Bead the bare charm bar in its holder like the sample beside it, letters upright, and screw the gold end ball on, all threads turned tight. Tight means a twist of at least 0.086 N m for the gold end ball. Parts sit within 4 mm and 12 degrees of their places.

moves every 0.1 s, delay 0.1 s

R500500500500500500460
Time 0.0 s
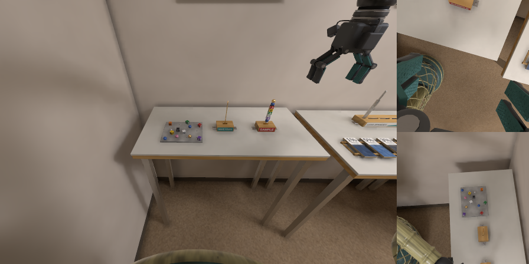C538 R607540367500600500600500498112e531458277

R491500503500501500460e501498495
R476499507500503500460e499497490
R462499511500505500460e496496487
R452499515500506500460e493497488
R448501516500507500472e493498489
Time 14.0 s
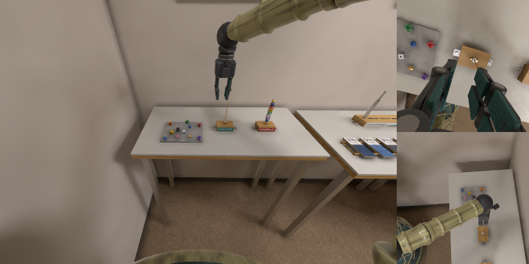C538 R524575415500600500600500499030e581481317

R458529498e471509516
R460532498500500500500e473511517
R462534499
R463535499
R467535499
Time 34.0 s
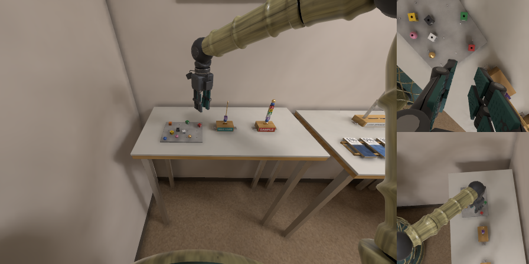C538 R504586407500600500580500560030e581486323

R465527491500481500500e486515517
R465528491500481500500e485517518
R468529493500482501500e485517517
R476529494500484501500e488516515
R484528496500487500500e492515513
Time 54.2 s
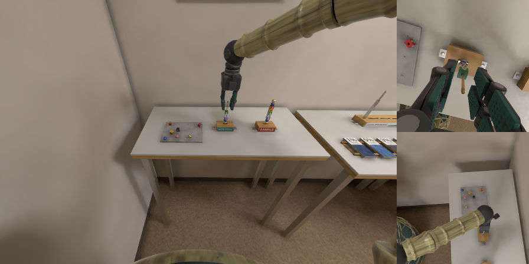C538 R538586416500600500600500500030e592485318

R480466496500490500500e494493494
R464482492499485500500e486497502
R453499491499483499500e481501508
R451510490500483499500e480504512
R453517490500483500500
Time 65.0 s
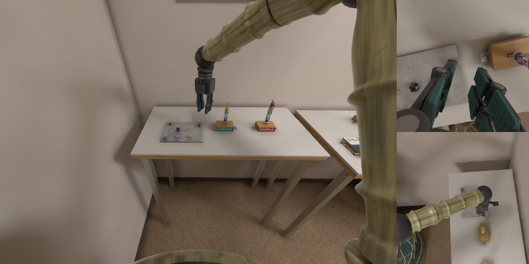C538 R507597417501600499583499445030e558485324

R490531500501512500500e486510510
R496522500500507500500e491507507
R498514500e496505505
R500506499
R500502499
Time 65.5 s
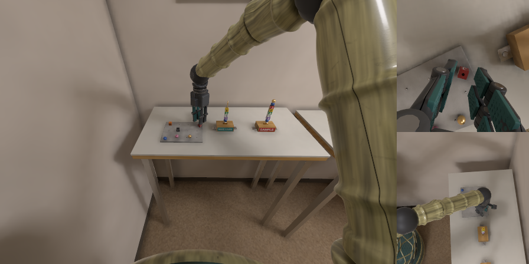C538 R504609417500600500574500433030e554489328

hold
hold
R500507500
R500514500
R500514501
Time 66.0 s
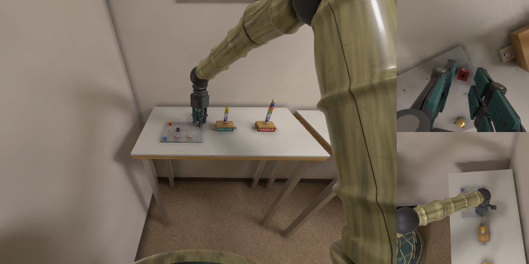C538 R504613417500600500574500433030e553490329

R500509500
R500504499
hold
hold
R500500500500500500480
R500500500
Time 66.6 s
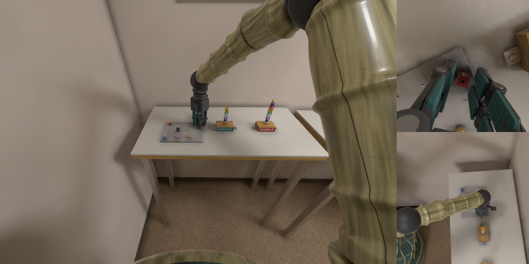C538 R504616417500600500574500433030e553491330

hold
hold
hold
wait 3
R500486500
R500472500500498500500
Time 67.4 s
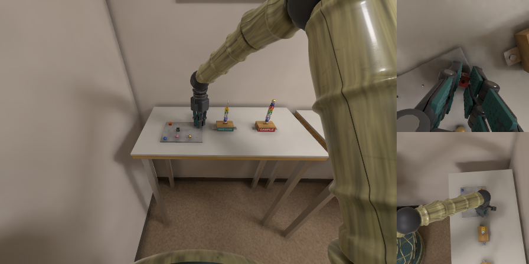C538 R504614417500600500574500433016e553490329

R505459500500492500500
R510454500500486500500e523486487
R517453500500483500500e530487487
R522454500500482500500e531489486
R524455500500482500500e530491487
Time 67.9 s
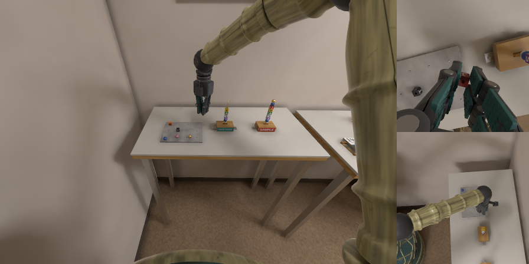C538 R509593417500600500587500450016e562484323

R524455500500482500500e529492487
R528459500500482500500e529494489
R532463501500482500500e531496489
R537474501500483500500e533499492
R540487501500485499500e533503494
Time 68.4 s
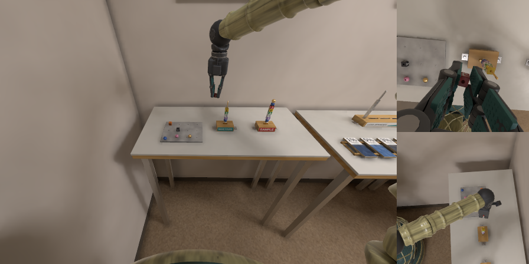C538 R527570418500600501599501485016e582480316

R535500501500487499500
R526508500499491500500
R514511500499495500500
R505510500
R501506500
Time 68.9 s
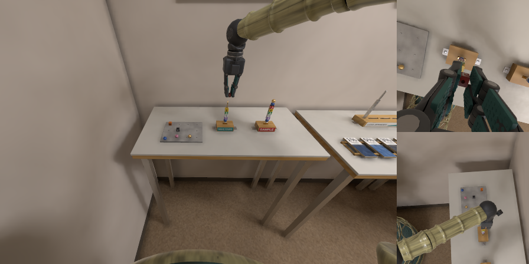C538 R539572418499600500600501500016e592482315

R499502499
hold
R500500500
hold
hold
hold
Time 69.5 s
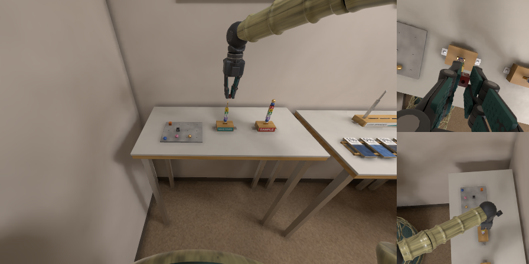C538 R539573418500600500600500499016e592483315

R498501498
R498503496
R498503496
R498503496
R497504496
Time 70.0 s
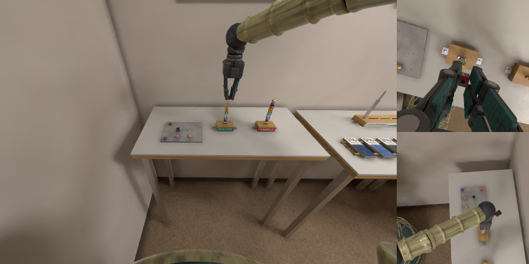C538 R538575417500600500600500499016e592482315

R498504497
R499504499
R500504500
R500504500
hold
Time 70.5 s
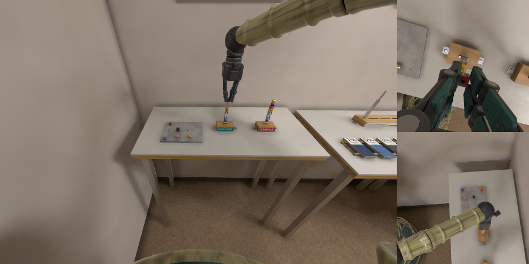C538 R538577416500600500600500499016e592482315

hold
hold
R500511500
R500521499
R499521500e502506506
R499513500e502504504
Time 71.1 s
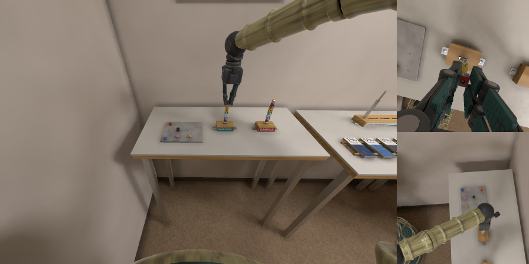C538 R538583416500600499600500499016e592484317

R500506499e501502502
hold
R499500500
hold
hold
hold
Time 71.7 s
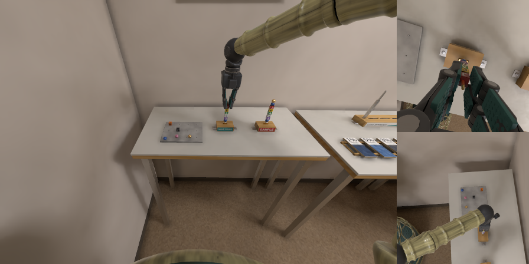C538 R538586416500600500600500499016e592485317

R500500500501500500514
hold
hold
hold
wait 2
R500486499
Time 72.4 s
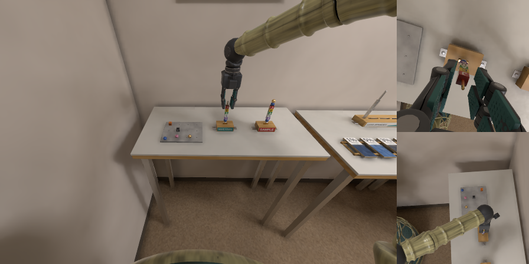C538 R538586416500600500600500499030e592485317

R497472499
R486467495500501500500
R473474490499502499500e485490494
R461489487499502499500e479492498
R454502485500502500500e474493500
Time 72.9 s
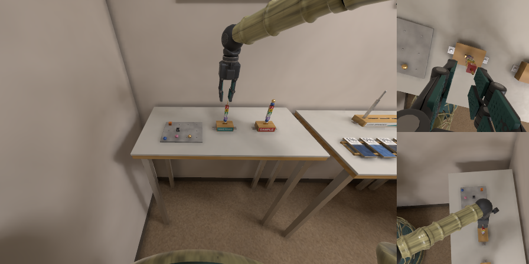C538 R532574414500600500600500498030e589480314

R452512484500502500500e472495502
R453516484500502500500e472497504
R454519485500502500500e471498505
R455521484500502500500e471500506
R455521484500502501500e470501506
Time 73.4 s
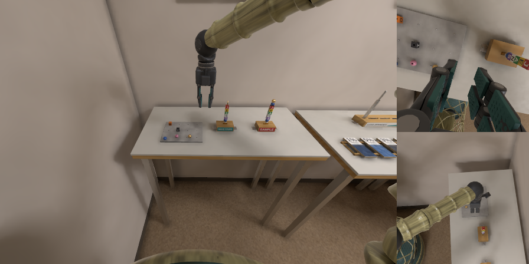C538 R505581404501600500600499494030e570478316

R455521485500502501500e469502505
R456521485500503501500e468503506
R455521485e467504506
R455521484500502500500e466505505
R455522484500502500500
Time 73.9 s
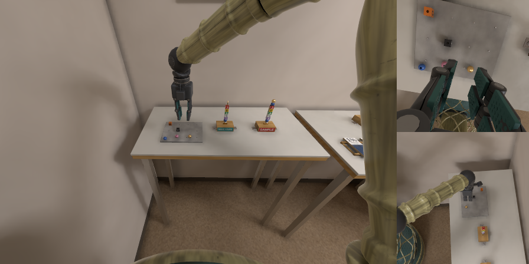C538 R481593396500600500599500489030e552480318

R459522486500502500500
R464523488500502501500
R474524491500502501500
R484524494
R493518497
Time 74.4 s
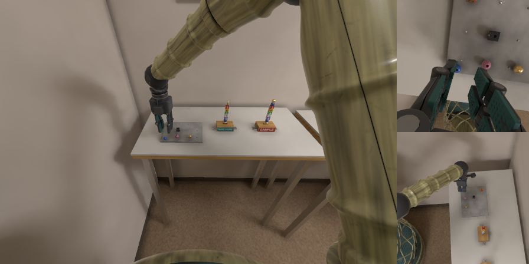C538 R463604390500600500599500486030e538483320

R498512499
R500505500
R500502500
Re503502502
hold
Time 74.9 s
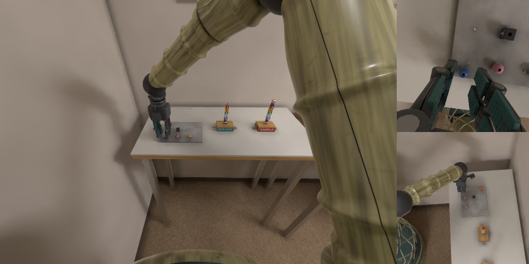C538 R461610389500600500599500486030e535485322

hold
hold
R500508500
R500515501
R500516501
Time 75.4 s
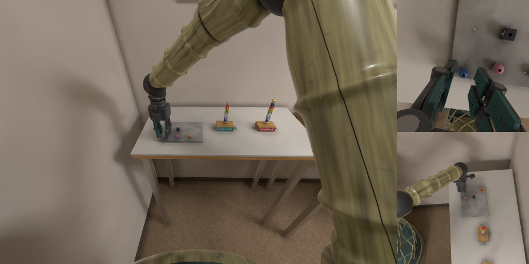C538 R461612389500600500599500486030e535487323

R500510500
R500504499
hold
R500500500
R500500500500500500480
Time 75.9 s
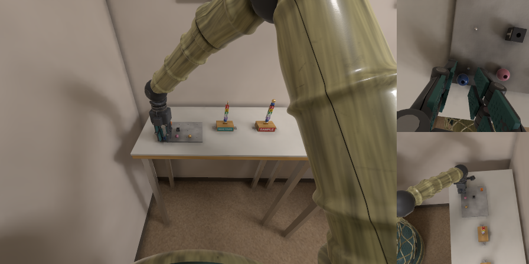C538 R461616389500600500599500486030e534488324

hold
hold
hold
hold
R500500500500500500496
R500500500500500500505
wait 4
R500486500
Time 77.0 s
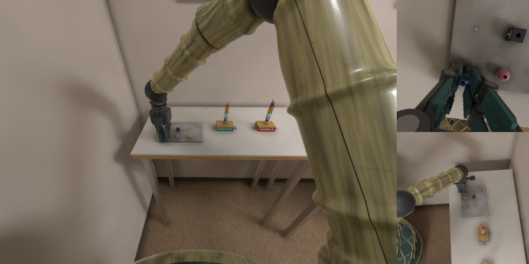C538 R461616390500600500599500486014e534488324

R502472500
R512462503500499500500e519486491
R523462508e528487493
R534467513500498500500
R541473515500498500500
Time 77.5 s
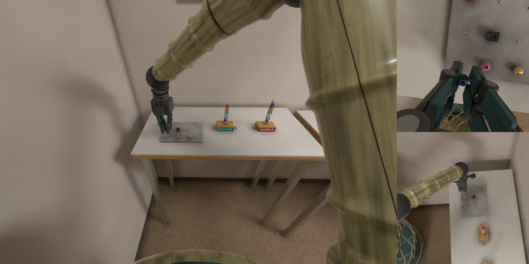C538 R466602391500600501599500487014e542483320

R543475515500498500500
R544475516499497499500e535495496
R543476516500497499500e535497496
R543476516500498500500
R543475515500498500500
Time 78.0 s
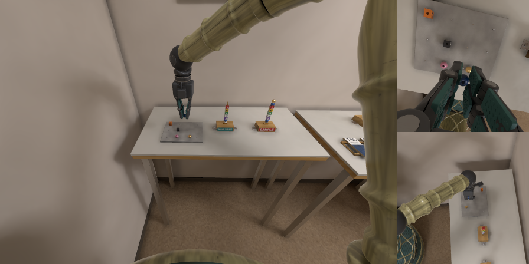C538 R489588400500600500600500491014e561479317

R543475515500498499500
R543476516500498499500
R543477516500498499500e529501496
R544479516500498500500
R546482516500498500500
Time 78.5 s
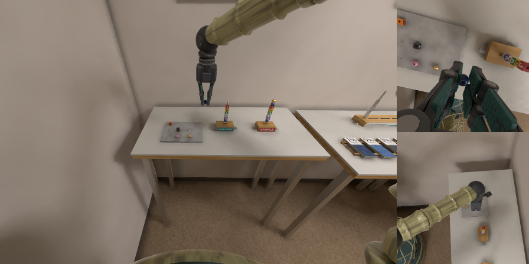C538 R513575408500600500600500495014e577478314

R545488516500498499500
R541493515500498499500e522507500
R534502512e520509503
R526509510500499500500
R514511505
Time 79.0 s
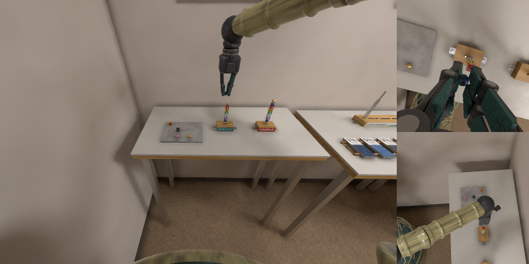C538 R537570417500600500600500498014e592482315

R504510501
R499506500
R499502500
hold
R500500500
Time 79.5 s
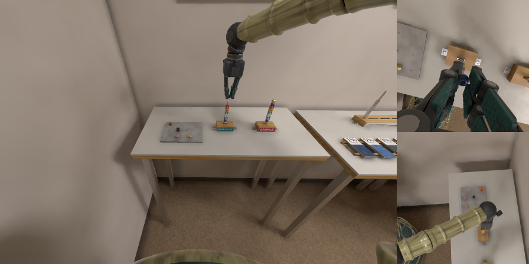C538 R539574418500600500600500499014e592483315

hold
hold
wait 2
R499501498
R498503496
R497503496
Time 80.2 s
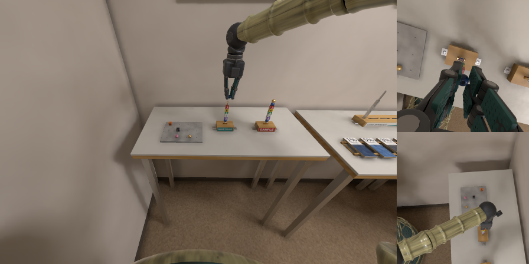C538 R539574418500600500600500499014e592483315

R497503496
R498504496
R499504497
R499504499
R499504500
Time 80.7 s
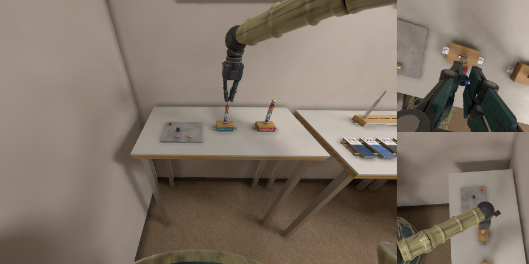C538 R538577416500600500600500499014e592482315

R500505500
R500505500
R500505500
R500505500
R500505500
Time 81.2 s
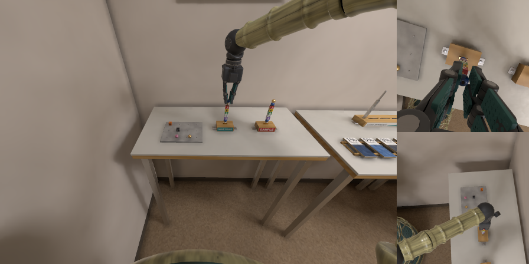C538 R538579416500600500600500499014e592483315

R499505500
R499506499
R499505499
hold
R500500500
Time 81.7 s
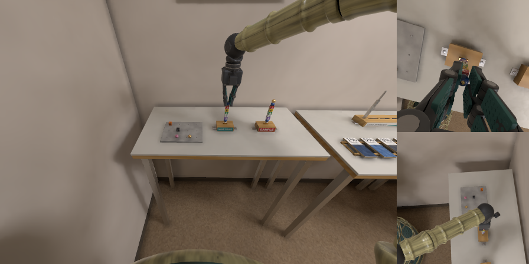C538 R538582416500600500600500499014e592484316

hold
hold
R499499500500500500516
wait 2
R500500500
hold
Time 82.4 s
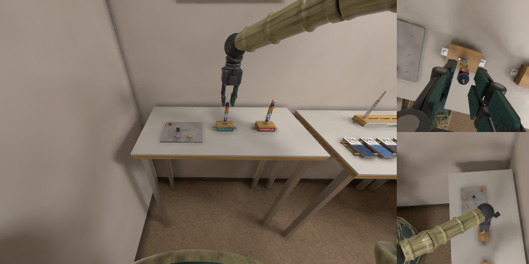C538 R538582416500600500600500499030e592484316

hold
R499486499500499500500
R496474498500497500500e501494493
R487475493501491500500e501495494
R479486490500485499500e499498498
R475496489500481499500
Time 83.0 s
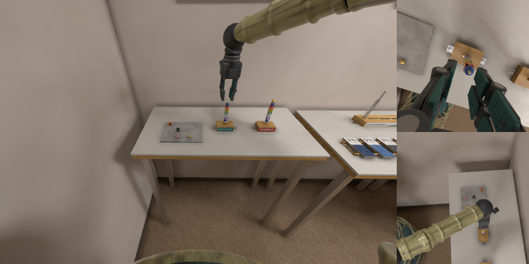C538 R534574414500600500600500508030e592482314

R473503488500481500500
R474508487500481500500
R474510487500481500500
R475514488499481500500
R476515489500481501500
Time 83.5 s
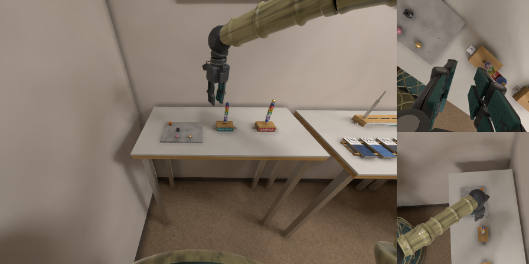C538 R520577407501600500590499543030e590482316

R477517490500482501500e500510510
R479518489500482500500e499511511
R479519490500481500500
R478518490500481500500
R478519490500482500500
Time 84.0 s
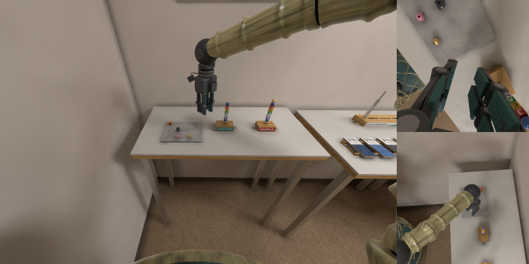C538 R508586402501600500570499572030e588487321

R479519490500482501500
R479519490500481501500
R480520490500481500500e496512514
R480521491500481500500
R482523491500482500500
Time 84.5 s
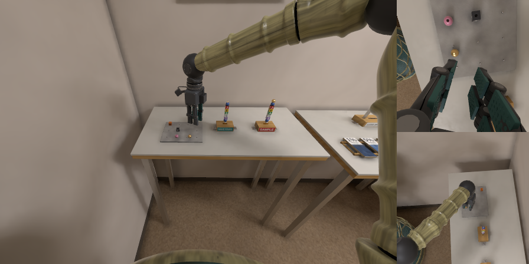C538 R496599396500600500537500593030e584494329

R486524493500482500500
R490524495500483500500
R494520497500490501500
R498513499500496501500
R500506499
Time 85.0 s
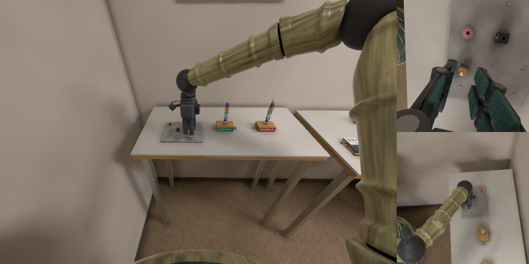C538 R491610394500600500515500599030e582499334

hold
hold
hold
R500508500e500506504
R500515501e499509506
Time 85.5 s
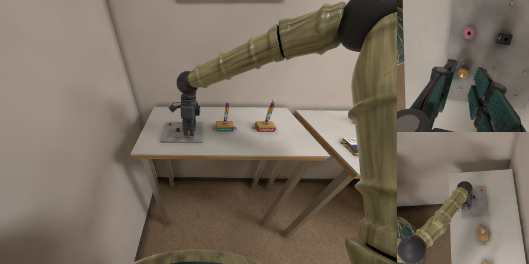C538 R492610394500600500515500599030e582500334

R500516501e498508506
R500510500
R500504499
hold
hold
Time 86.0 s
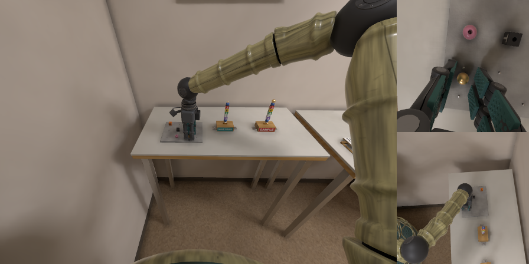C538 R492616394500600500515500599030e582503336

R499500500500500500479
hold
hold
hold
hold
hold
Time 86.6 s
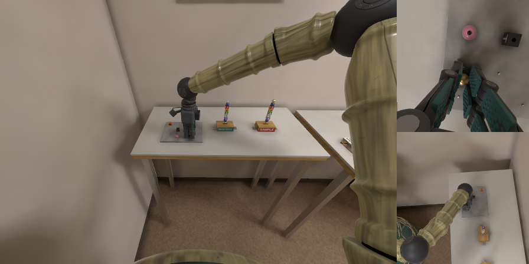C538 R492616394500600500515500599013e582503337

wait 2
R501485500500499500500
R502468501500497500500
R510456504500492500500e516490488
R519454508500486499500e524495489
R527455514500484500500e529498489
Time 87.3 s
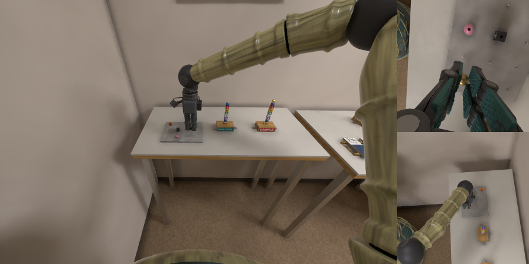C538 R495602395500600500506500600013e586499333

R532457516500484500500e529499489
R534458516500483499500e527500490
R534459517500483499500e524501491
R535462518500484500500e523503492
R538466519500484500500e522504492
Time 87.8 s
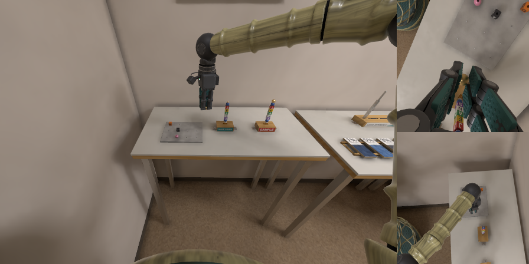C538 R514577405500600500472500596013e603499326

R541474520500484499500e521507494
R542484521500485499500e520510497
R536497518500487499500e518512500
R528506514500491500500
R516511508501495500500
